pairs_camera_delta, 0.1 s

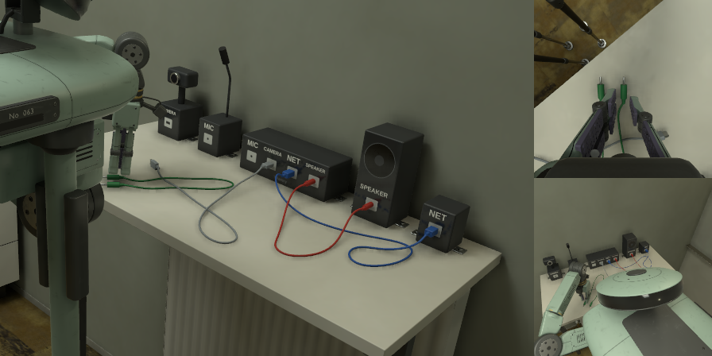R -317 -32 1442, -18 92 36, -23 -39 89, 22. Base. Camera 592, 11 -92 -38

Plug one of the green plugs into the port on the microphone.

position x=-1 y=+12 z=+6 rotation rx=+0.0 ry=+0.5 rz=+0.1 | base forward=+0 left=+0 turn_left=+0.0
